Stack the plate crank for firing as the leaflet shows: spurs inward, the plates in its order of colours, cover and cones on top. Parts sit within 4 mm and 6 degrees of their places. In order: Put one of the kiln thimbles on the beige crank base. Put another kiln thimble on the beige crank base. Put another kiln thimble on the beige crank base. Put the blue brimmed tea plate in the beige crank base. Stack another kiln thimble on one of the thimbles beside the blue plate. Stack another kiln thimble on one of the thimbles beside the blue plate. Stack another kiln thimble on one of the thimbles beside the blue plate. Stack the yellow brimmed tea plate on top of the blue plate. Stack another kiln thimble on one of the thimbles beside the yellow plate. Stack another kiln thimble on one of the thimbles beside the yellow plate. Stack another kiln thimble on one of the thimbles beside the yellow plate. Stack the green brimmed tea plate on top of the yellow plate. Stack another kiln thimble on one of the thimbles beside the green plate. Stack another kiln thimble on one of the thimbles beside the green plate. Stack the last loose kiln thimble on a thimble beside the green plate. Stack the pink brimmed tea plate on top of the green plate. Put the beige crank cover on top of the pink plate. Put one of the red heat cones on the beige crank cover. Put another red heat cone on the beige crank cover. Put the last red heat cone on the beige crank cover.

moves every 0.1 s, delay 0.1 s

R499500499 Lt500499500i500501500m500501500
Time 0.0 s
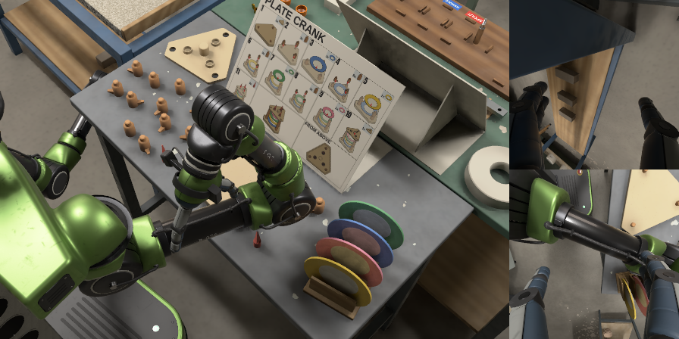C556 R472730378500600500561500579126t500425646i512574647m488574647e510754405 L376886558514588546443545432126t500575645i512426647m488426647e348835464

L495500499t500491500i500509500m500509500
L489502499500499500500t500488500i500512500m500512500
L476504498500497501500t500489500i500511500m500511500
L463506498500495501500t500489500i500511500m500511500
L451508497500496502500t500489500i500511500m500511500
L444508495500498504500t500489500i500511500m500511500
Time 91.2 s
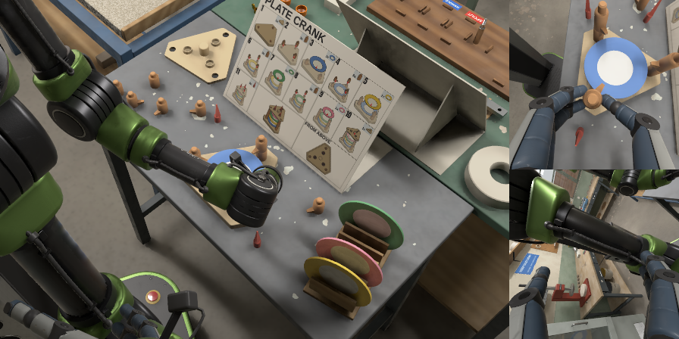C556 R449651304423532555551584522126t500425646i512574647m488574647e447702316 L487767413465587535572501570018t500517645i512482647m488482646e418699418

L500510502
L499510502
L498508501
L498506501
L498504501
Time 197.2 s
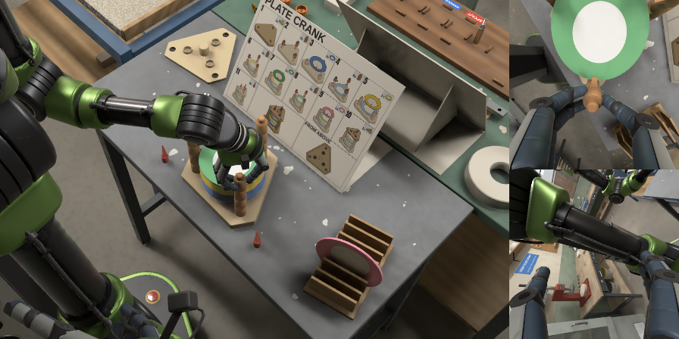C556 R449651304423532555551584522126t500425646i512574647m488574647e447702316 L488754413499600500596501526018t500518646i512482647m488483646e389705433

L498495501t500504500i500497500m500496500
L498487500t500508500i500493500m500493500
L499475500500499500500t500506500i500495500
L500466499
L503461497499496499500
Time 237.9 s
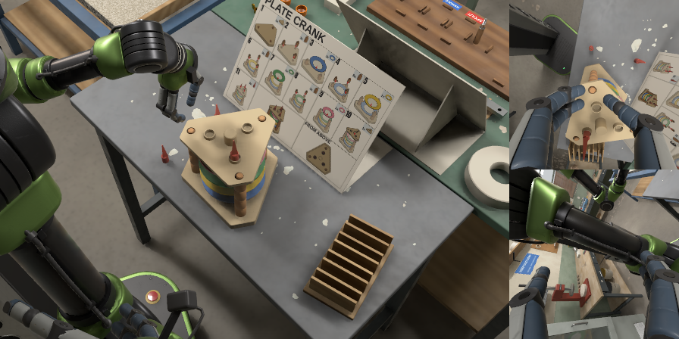C556 R449651304423532555551584522126t500425646i512574647m488574647e447702316 L455735445500600499558501582026t500522645i512479647m488479647e365702433

L468561513501502500500
L471563512501503500500
L474563511
L476559510501502499500
L480548508500502499500
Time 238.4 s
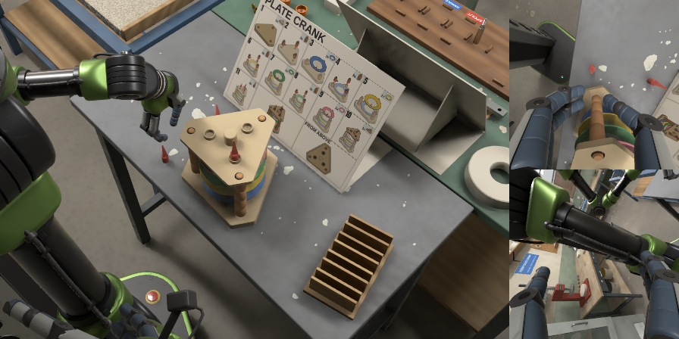C556 R449651304423532555551584522126t500425646i512574647m488574647e447702316 L444759450499600500560501580026t500522645i512479647m488479647e349697430

L485535506
L491521503
hold
hold
hold
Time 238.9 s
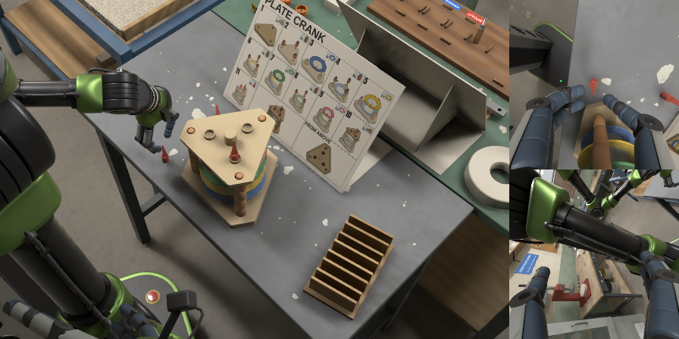C556 R449651304423532555551584522126t500425646i512574647m488574647e447702316 L439771452500600500561500579026t500522645i512479647m488479647e345695427

hold
L500505501
L501512500501500500500
L502521500
L502527500
L501531500
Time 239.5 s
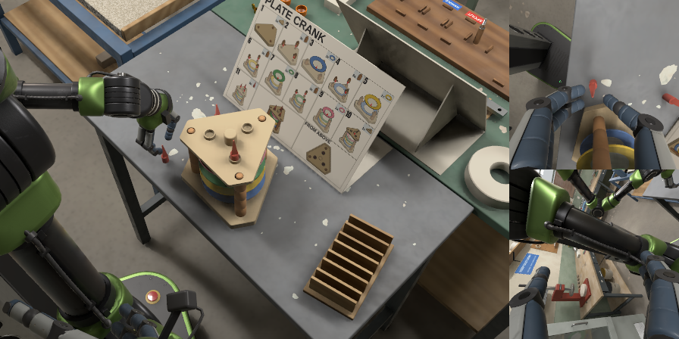C556 R449651304423532555551584522126t500425646i512574647m488574647e447702316 L439774452500600500561500579026t500522645i512479647m488479647e346695427

L500531500
L500527500
L499522500
hold
L499507500
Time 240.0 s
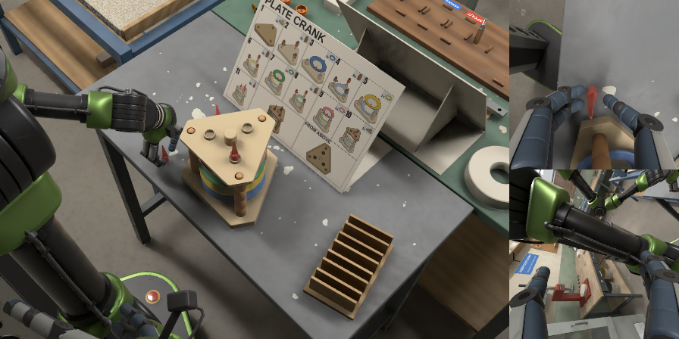C556 R449651304423532555551584522126t500425646i512574647m488574647e447702316 L440786452500600501561500579026t500522645i512479647m488479647e350697428

hold
hold
hold
Lt500496500i500504500m500504500
Lt500495500i500505500m500505500
Lt500495500i500505500m500505500
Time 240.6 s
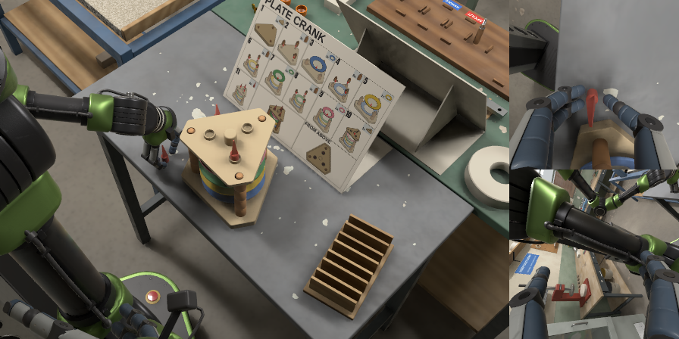C556 R449651304423532555551584522126t500425646i512574647m488574647e447702316 L440787452500600501561500579024t500521645i512480647m488480647e351697428

Lt500495500i500505500m500505500
Lt500495500i500505500m500505500
Lt500495500i500505500m500505500
Lt500495500i500505500m500505500
Lt500501500i500500499m500505500
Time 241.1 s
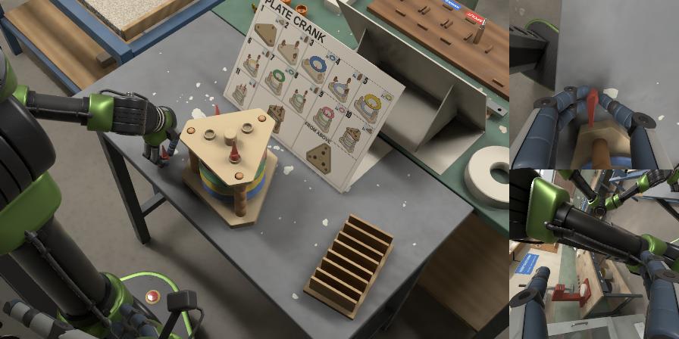C556 R449651304423532555551584522126t500425646i512574647m488574647e447702316 L440787452500600501561500579010t500514646i512486647m488487647e351697428

Lt500498499i500503499m500501499
Lt500494497i500505498m500503498
Lt500491497i500506498m500503498
L499498501
L499494501t500494498i500506498m500504499
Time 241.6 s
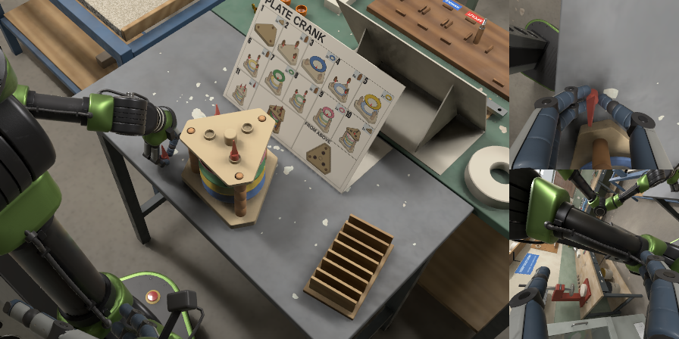C556 R449651304423532555551584522126t500425646i512574647m488574647e447702316 L440787452500600501561500579007t500512645i512487647m488489646e351697428

L500484500i500507498
L502472499500499500500
L505456497
L508443495500498500500
L511434493500498500500
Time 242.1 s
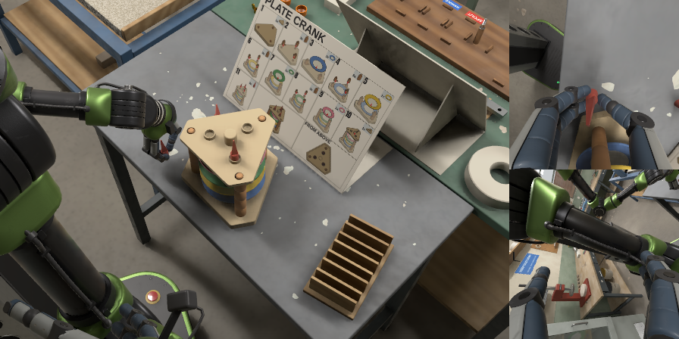C556 R449651304423532555551584522126t500425646i512574647m488574647e447702316 L441780451500600501561499579007t500512645i512487647m488489647e349697429

L514430492499497500500t500493497m500505498
L516428491499497500500i500508497
L518429490499497500500t500492497i500509497m500506498
L521431490500497501500
L524436489
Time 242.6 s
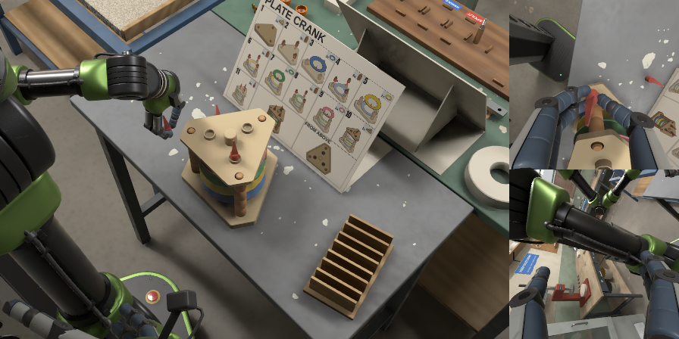C556 R449651304423532555551584522126t500425646i512574647m488574647e447702316 L447752448501600500558499582006t500512645i512487647m488489646e350697432

L531446487500497501500
L537460486
L542477484499498500500
L541493484499498500500
L534509486
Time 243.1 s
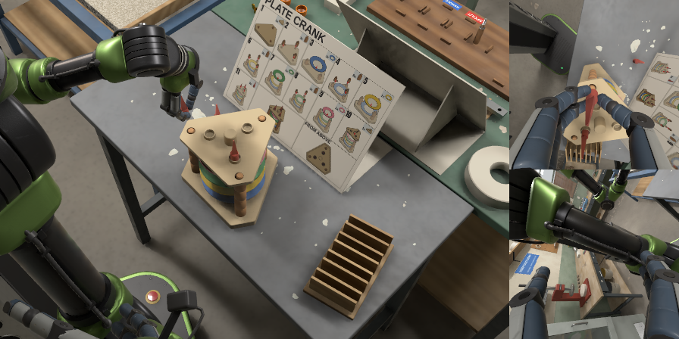C556 R449651304423532555551584522126t500425646i512574647m488574647e447702316 L460732444500600500555500584006t500512645i512487647m488490647e368703434

L523520490500498500500
L513522495
L505519498
hold
L499506500
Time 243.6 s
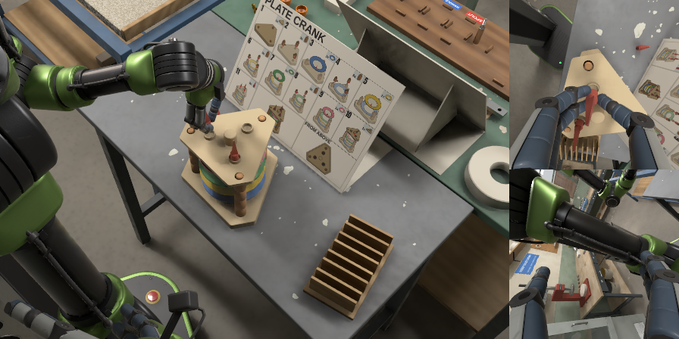C556 R449651304423532555551584522126t500425646i512574647m488574647e447702316 L470738440499600500553500585006t500512645i512487647m488490647e378705434

hold
hold
hold
hold
L499502501498500501500
L500504501497500502500
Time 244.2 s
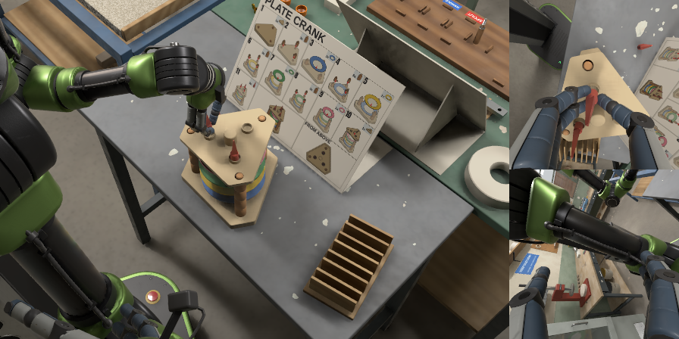C556 R449651304423532555550584522126t500425646i512574647m488574647e447702316 L470740440500600500553500585006t500512645i512487647m488490646e378705434

L500508501496500502500
L500510501497500502500
L499511501
L499508501499500501500
L498505500
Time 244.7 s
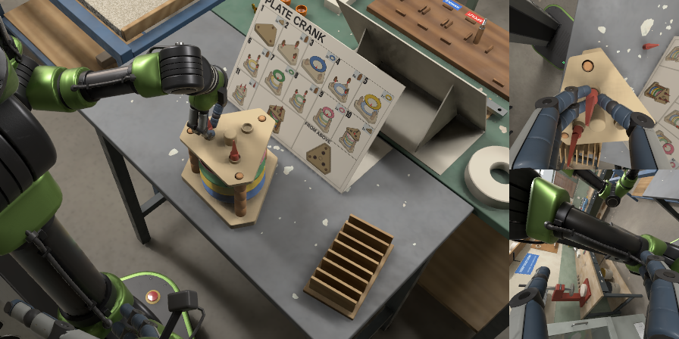C556 R449651304423532555551584522126t500425646i512574647m488574647e447702316 L470743440497600496553505585006t500512645i512487647m488490646e379705433

hold
hold
hold
L498502501t500494498i500506498m500504498
Lt500498499i500502499m500501499
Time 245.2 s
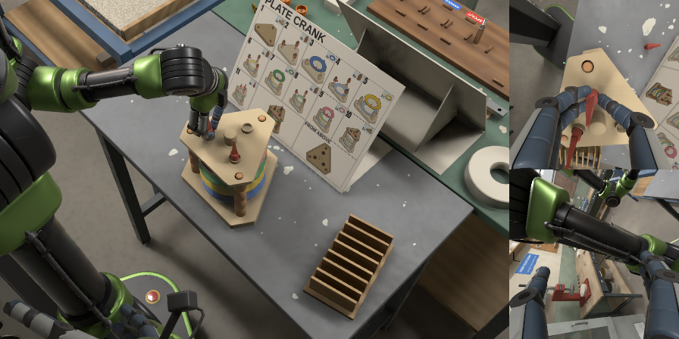C556 R449651304423532555551584522126t500425646i512574647m488574647e447702316 L470744440497600496553505585006t500512645i512488647m488490646e379705433

Lt500501500i500499500m500499500
Lt500502500i500498500m500498500
L498497500t500503499i500496500m500496500
L498490500t500504500i500495501m500495501
L499478500t500508500i500490501m500489501
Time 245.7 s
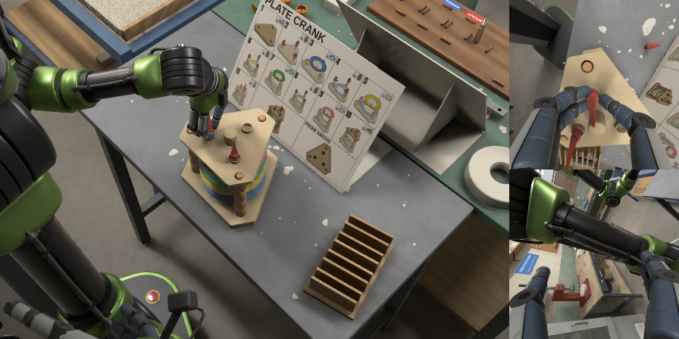C556 R449651304423532555551584522126t500425646i512574647m488574647e447702316 L470744440496600496553506585010t500515645i512486646m488488646e379705433

L499468501t500506500i500494500m500492500
L499462501t500504500
L498460502i500500499
L498464505
L499470511500501500500
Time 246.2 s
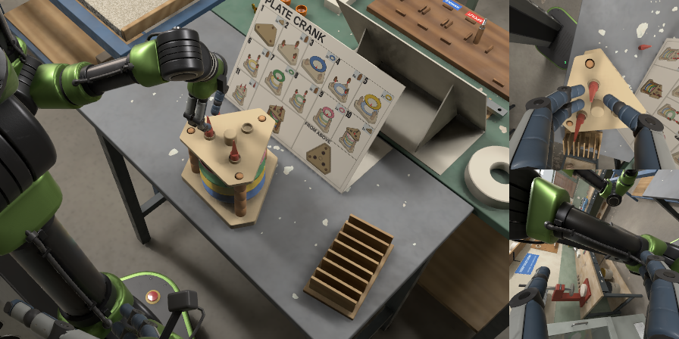C556 R449651304423532555551584522126t500425646i512574647m488574647e447702316 L470732440497600496553505585026t500522645i512479647m488479646e382705433

L499484521
L499497531501502499500
L499513542501502499500
L499526548501503499500
L498538550501503499500
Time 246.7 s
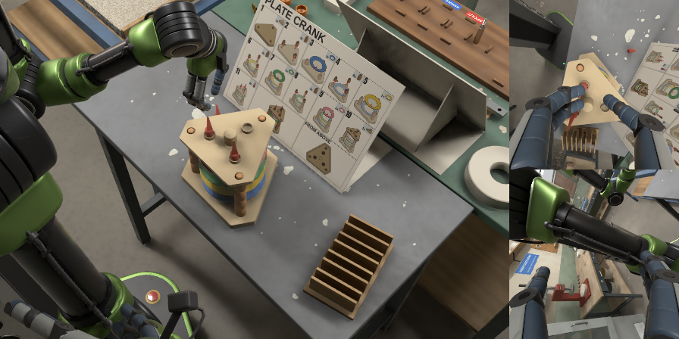C556 R449651304423532555551584522126t500425646i512574647m488574647e447702316 L470727449497600496555505584026t500522645i512479646m488479646e384705432

L499545548502503499500
L499550545502502498500
L499553542502502498500
L498556539502503498500
L498557537502503498500
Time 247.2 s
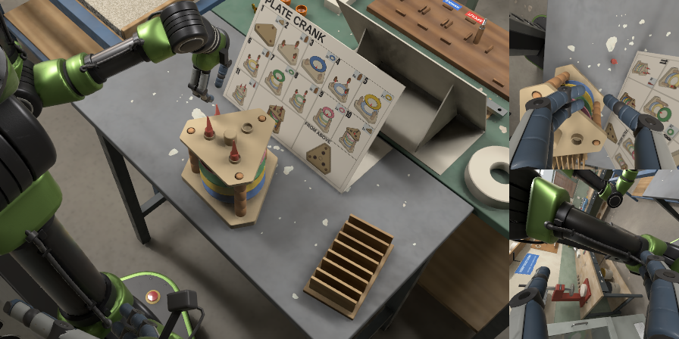C556 R449651304423532555551584521126t500425646i512574647m488574647e447702316 L470744468498600497558503582026t500522645i512479646m488479646e380705430

L498557534502503498500
L499554531
L499545525502502499500
L499533518
L499519511
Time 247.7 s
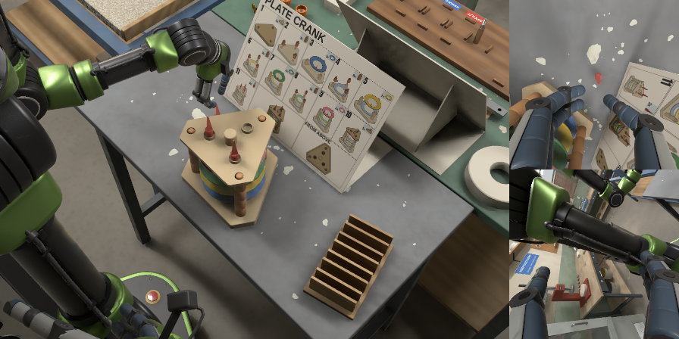C556 R449651304423532555551584521126t500425646i512574647m488574647e447702316 L470766481499600499561501580026t500522645i512479646m488479646e382705430

L499509505501501499500
hold
hold
hold
hold
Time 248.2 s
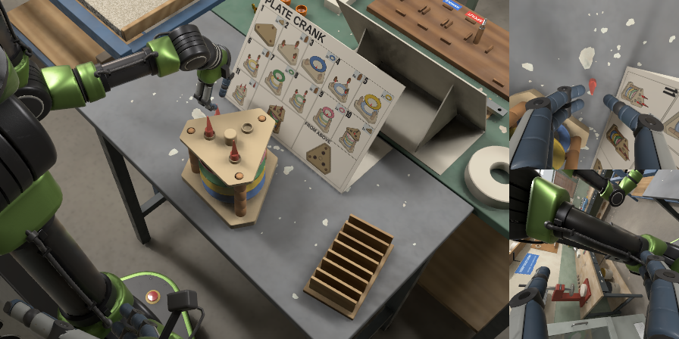C556 R449651304423532555551584522126t500425646i512574647m488574647e447702316 L470771484500600500562500579026t500522645i512479646m488479646e383705430

L499505500
L499512500
L500520499
L500527499499499499500
L500531499
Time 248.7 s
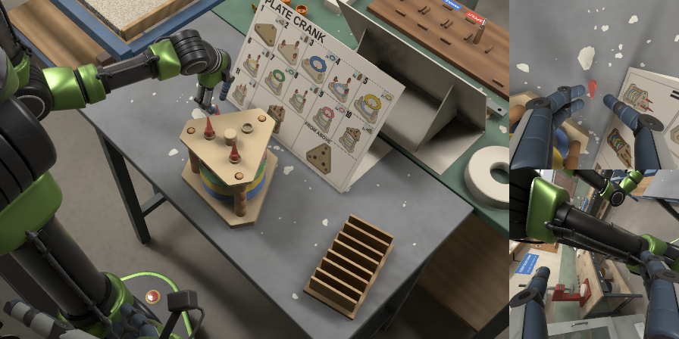C556 R449651304423532555551584522126t500425646i512574647m488574647e447702316 L470775484500600500562500579026t500522645i512479646m488479646e384705430

L499531499
L499527500
L499521500
L499513500
hold
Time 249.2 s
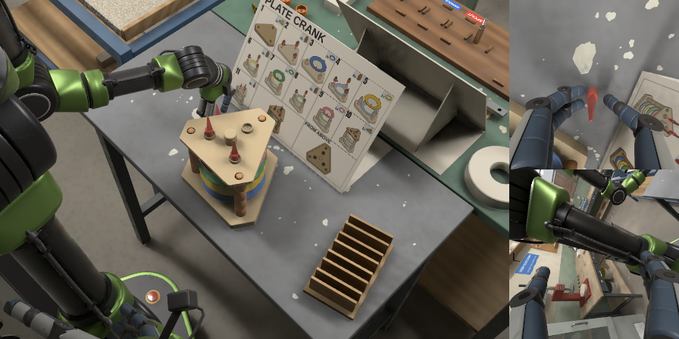C556 R449651304423532555551584521126t500425646i512574647m488574647e447702316 L470786483500600500561500579026t500522645i512479646m488479646e386705431

hold
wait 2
Lt500495500i500504500m500504500
hold
Lt500495500i500504500m500504500
Lt500495500i500504500m500504500
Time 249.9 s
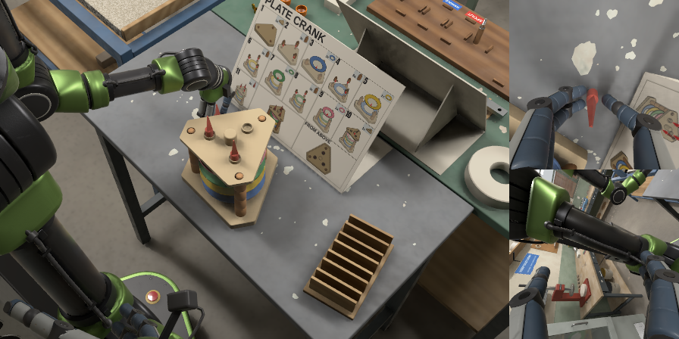C556 R449651304423532555551584522126t500425646i512574647m488574647e447702316 L470787483501600500561500579020t500519645i512481646m488481646e386705432

Lt500495500i500504500m500504500
Lt500495500i500504500m500504500
Lt500495500i500504500m500505500
Lt500501500i500499500m500505500
Lt500501500i500499500m500505500
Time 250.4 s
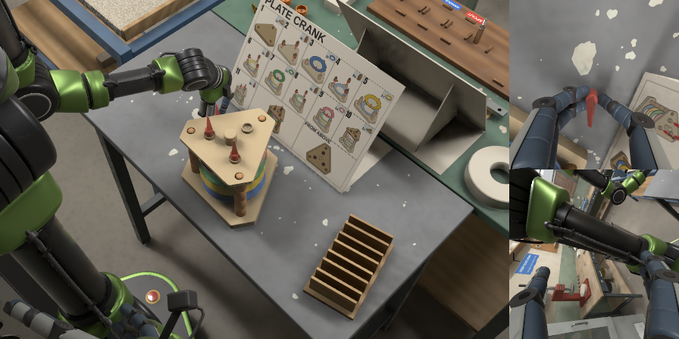C556 R449651304423532555551584522126t500425646i512574647m488574647e447702316 L470787483501600500561500579009t500513646i512485647m488487647e386705432

Lt500496498i500503499m500501499
L499499500t500491497i500506499m500502499
L499497500t500492498i500505499m500501499
L499490500t500494498m500503498
L500480498500501500500i500506497m500504498
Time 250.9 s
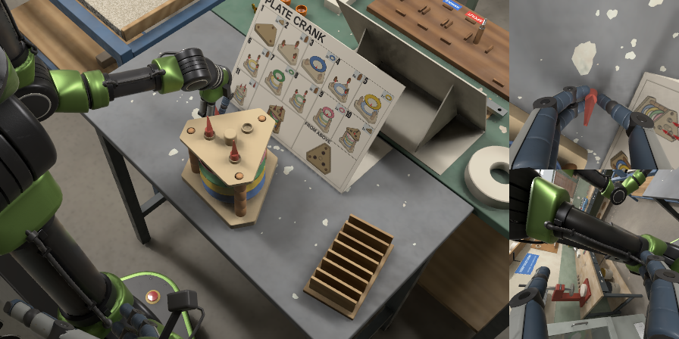C556 R449651304423532555551584522126t500425646i512574647m488574647e447702316 L470787483501600500561500579007t500511645i512485647m488488647e386705432

L502466494500502500500i500507497
L505452489500503500500t500494498
L508442482500504500500
L510437477500504500500
L513436472500504500500t500493497i500508497m500505498
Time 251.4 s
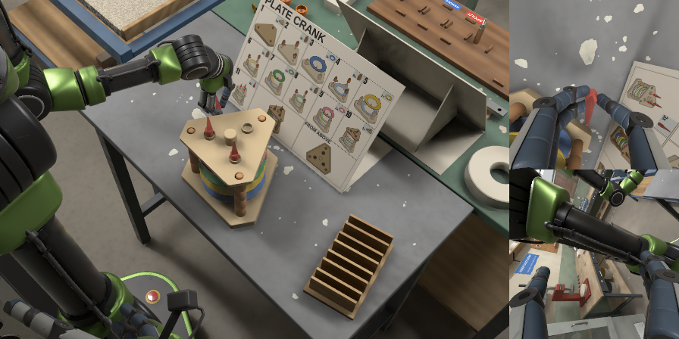C556 R449651304423532555551584522126t500425646i512574647m488574647e447702316 L472773480501600500563500578007t500511645i512486647m488488646e383705430

L515436469500504500500t500492496
L517439464499505501500
L519442460499505501500t500493497
L521448454499505501500
L523455450499505500500
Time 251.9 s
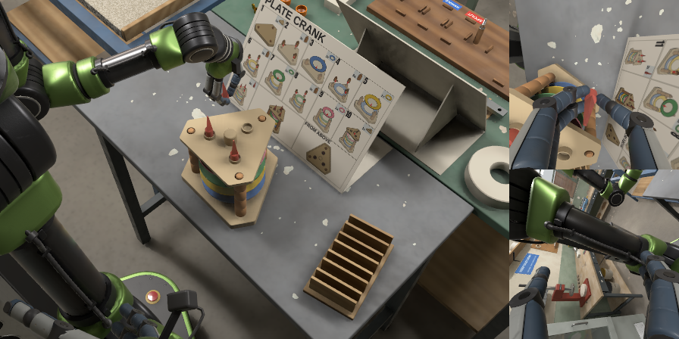C556 R449651304423532555550584522126t500425646i512574647m488574647e447702316 L479748468500600500568499573006t500510645i512486647m488488646e384705432

L523465449500504500500
L522476452500504500500
L518489460
L513502472499503500500
L507511483
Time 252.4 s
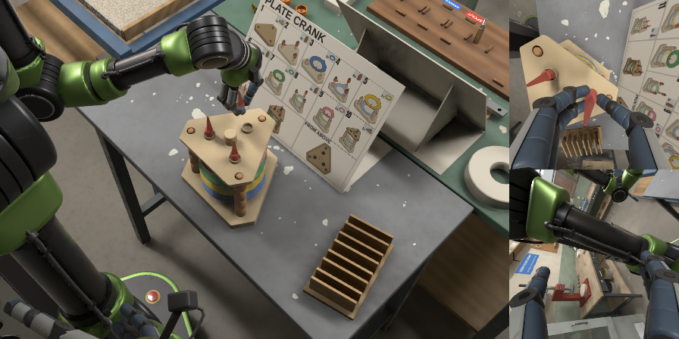C556 R449651304423532555551584522126t500425646i512574647m488574647e447702316 L488735449500600501572499569006t500510645i512486647m488488646e393705433

L503514492
L500512497
hold
L499503500
hold
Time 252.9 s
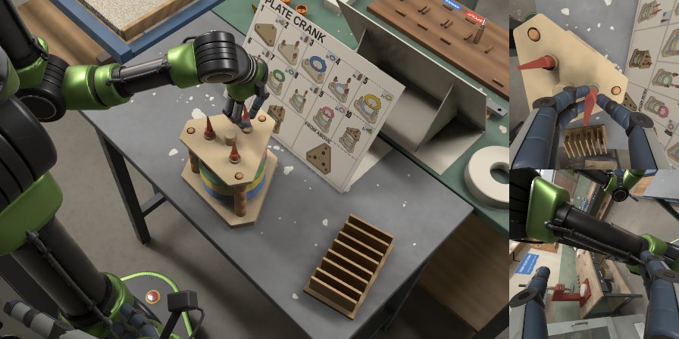C556 R449651304423532555551584522126t500425646i512574647m488574647e447702316 L491739444500600500573500568006t500510645i512486647m488488646e394705433

hold
hold
L499502501499500501500
L500504502497500503500
L500508502497500504500
L500510502497500504500
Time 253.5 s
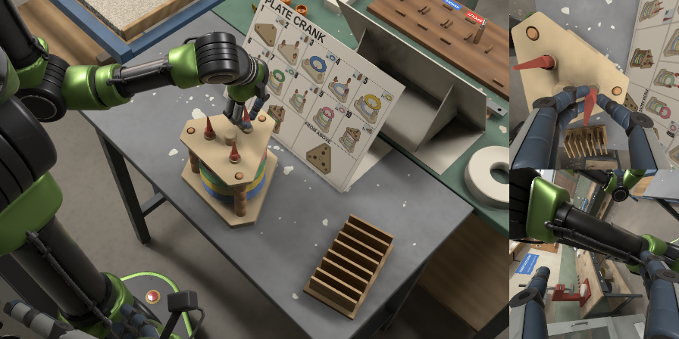C556 R449651304423532555551584522126t500425646i512574647m488574647e447702316 L491740444499600499573502568006t500510645i512486647m488488646e395705433

L499510501
L499509501t500494498i500509497
hold
hold
hold
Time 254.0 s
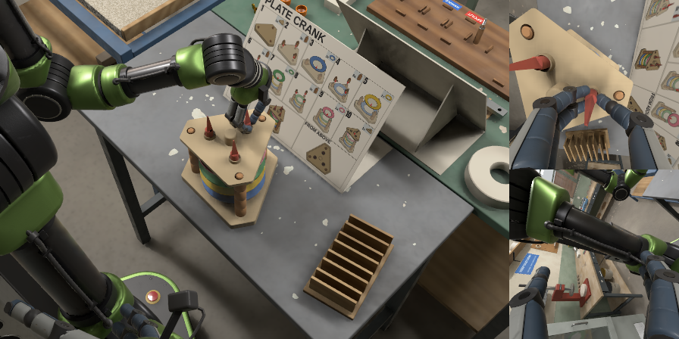C556 R449651304423532555551584522126t500425646i512574647m488574647e447702316 L491744444495600496573506568006t500511645i512486646m488489646e396705433

hold
hold
L499501501t500496499i500504499m500502500
L499502501t500500499i500501500m500500501
Lt500501500i500498500m500498500
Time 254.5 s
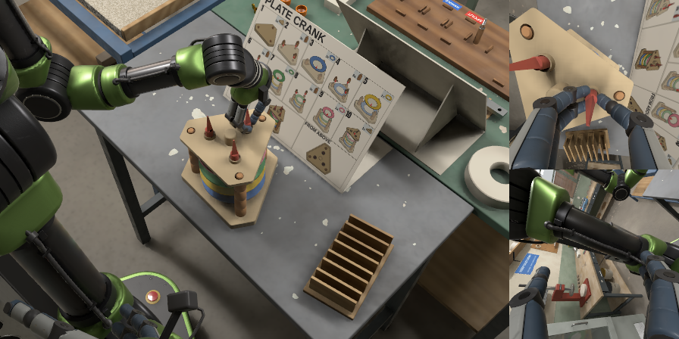C556 R449651304423532555551584522126t500425646i512574647m488574647e447702316 L491744444495600496573506568007t500511645i512486646m488489646e396705433

L498501501t500503500i500497500m500497500
L498496501t500503500i500496500m500495500
L498490500t500508500i500493501m500492501
L498478500
L499468500i500498500m500497500
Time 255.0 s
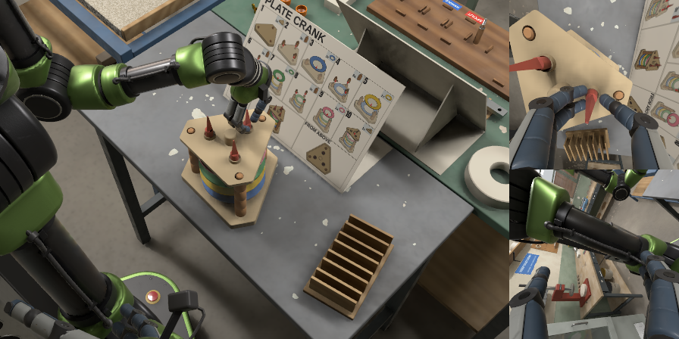C556 R449651304423532555550584522126t500425646i512574647m488574647e447702316 L491743444495600496573506568019t500518645i512481647m488483646e396705433

L499460501t500501500i500501500
L499457503
L498456508i500501500
L498457515
L497461528500499501500
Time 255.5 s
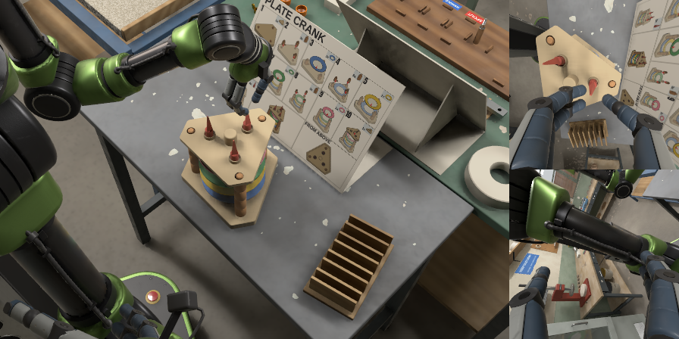C556 R449651304423532555551584522126t500425646i512574647m488574647e447702316 L491727446496600496573506568022t500520645i512481647m488481646e401705433

L496466541
L495472552500499501500
L495477556
L496483549
L496488537500499500500
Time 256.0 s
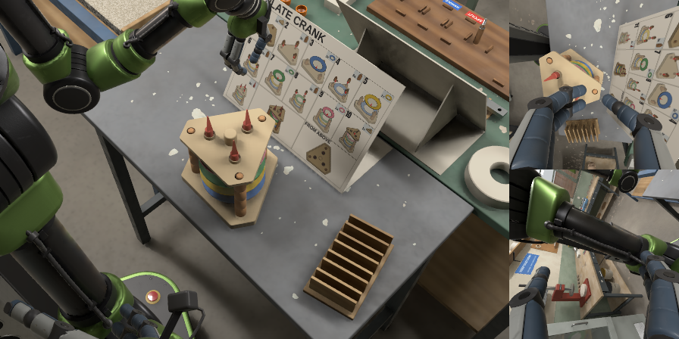C556 R449651304423532555551584522126t500425646i512574647m488574647e447702316 L490714463495600496572507569022t500520645i512481647m488481646e408703437

L497493522
hold
hold
hold
hold
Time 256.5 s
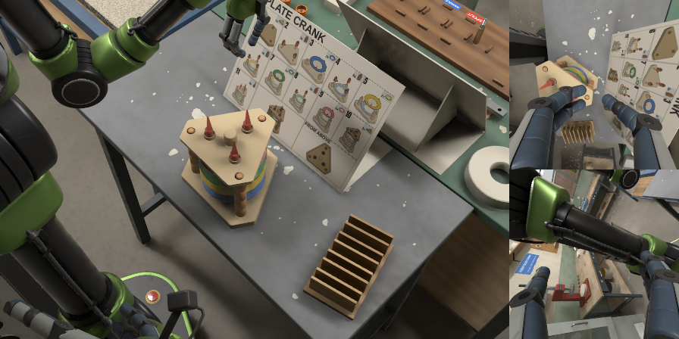C556 R449651304423532555551584522126t500425646i512574647m488574647e447702316 L489712470495600496572507569022t500520645i512481647m488481646e410703439

hold
hold
hold
hold
hold
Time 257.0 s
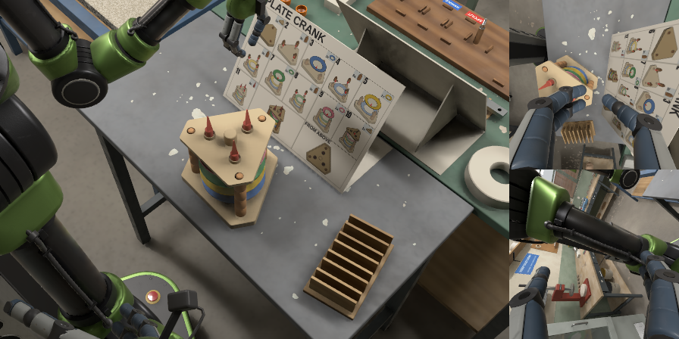C556 R449651304423532555551584522126t500425646i512574647m488574647e447702316 L489712470495600496572507569022t500520645i512481647m488481646e410703439

hold
hold
hold
hold
hold
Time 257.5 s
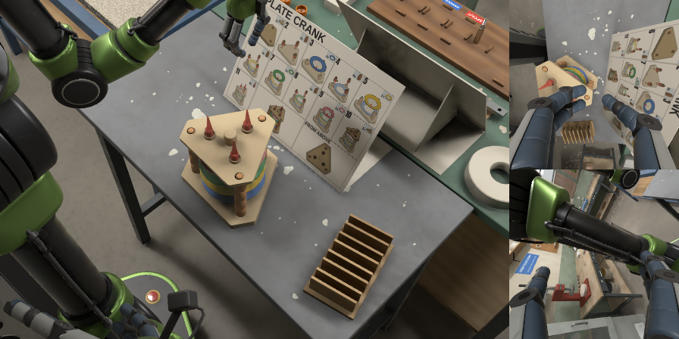C556 R449651304423532555551584522126t500425646i512574647m488574647e447702316 L489712470495600496572507569022t500520645i512481647m488481646e410703439

done
